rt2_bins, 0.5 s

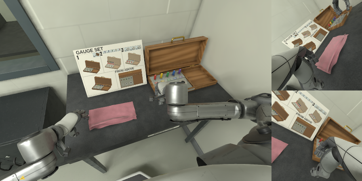R 471 -268 123, 7 -2 -100, 96 -26 7, 45, tips 13 20 134, 25 81 136, 7 81 135, -11 83 131. L 463 152 76, 22 -7 -97, -79 57 -23, 64, tips 12 -11 134, 25 -91 135, 6 -91 135, -12 -91 132. Base. Head -18 50. Camera 127 -24 671, 61 -20 -77, -31 -95 0

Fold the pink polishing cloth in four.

0 128 128 128 128 128 128 144 128 128 128 128 128 128 128 128 128 128 128 128 155 116 134 140 162 74 98 128 128 128 128 128 128 128 128 128 128 128 128 128 128 128 128 128
